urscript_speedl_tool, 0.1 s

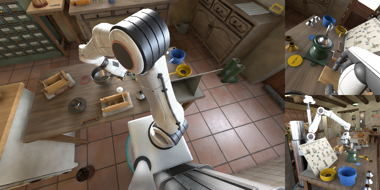R -165 627 504, -10 99 13, 99 8 14, 30, tips 23 31 158, 24 101 158, 9 64 89, -14 61 80, -31 59 72. Base. Camera 739, 0 88 47, 100 0 0

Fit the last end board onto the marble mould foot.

speedl(in_tool([-0.218, -0.116, -0.028, 0.07, 0.13, -0.18]), a=5)
rq_move(228)
set_thumb([0.000, 0.000, 0.000])
set_index([0.000, 0.000, 0.000])
set_middle([0.000, 0.000, 0.000])
set_ring([0.000, 0.000, 0.000])
set_little([0.000, 0.000, 0.000])
set_base([0.000, 0.000, 0.00])
